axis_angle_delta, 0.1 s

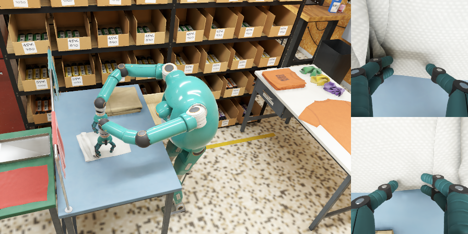R 529 -160 828, 3 0 -100, 100 3 3, 39, tips 0 -29 145, 12 28 146, -12 28 146. L 536 41 822, 3 1 -100, -100 -3 -4, 57, tips 0 38 145, 12 -36 147, -12 -36 147. Base. Camera 682 1374 2279, -31 -69 -65, -94 33 10

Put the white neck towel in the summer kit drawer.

right position: 0.7 0.1 -0.1; rotation: 0.35 -0.76 0.55 0.1; gripper: 4.0; thumb: 0.0 0.0 -0.1; index: 0.0 0.0 0.0; middle: 0.0 0.0 0.0
left position: 0.5 -0.2 0.0; rotation: 0.74 -0.54 0.40 0.2; gripper: 5.6; thumb: 0.0 0.0 0.0; index: 0.0 -0.1 0.0; middle: 0.0 -0.1 0.0
base: 0.0 0.0 0.0
